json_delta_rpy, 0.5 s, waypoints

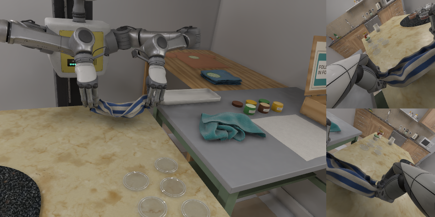R 612 -72 841, 2 9 -100, 98 -21 0, 1, tips 16 37 135, 24 53 135, 6 55 135, -11 51 131. L 655 137 840, -2 -8 -100, -98 21 0, 0, tips 17 -39 135, 27 -54 136, 6 -54 135, -11 -51 131. Base. Camera 1417 -284 1245, -76 48 -44, 48 87 13

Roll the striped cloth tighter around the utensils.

{"right": {"position": {"x": -9.0, "y": 20.1, "z": 39.3}, "rotation": {"roll": 0.3, "pitch": 1.0, "yaw": 0.5}, "grip": 0.00, "thumb": {"thumb_x": 2.0, "thumb_y": 21.0, "thumb_z": -7.0}, "index": {"index_x": -2.4, "index_y": -13.0, "index_z": -5.4}, "middle": {"middle_x": 0.0, "middle_y": -6.0, "middle_z": -2.0}, "ring": {"ring_x": 0.0, "ring_y": -0.2, "ring_z": -0.1}}, "left": {"position": {"x": -9.0, "y": 19.8, "z": 41.5}, "rotation": {"roll": 0.2, "pitch": 1.1, "yaw": 0.5}, "thumb": {"thumb_x": 2.0, "thumb_y": -21.9, "thumb_z": -8.1}, "index": {"index_x": -4.9, "index_y": 12.7, "index_z": -4.9}, "middle": {"middle_x": -0.2, "middle_y": 5.0, "middle_z": -2.4}, "ring": {"ring_x": 0.0, "ring_y": 0.2, "ring_z": -0.1}}, "base": {"forward": 0.2, "left": -0.1, "turn_left": 0.0}}
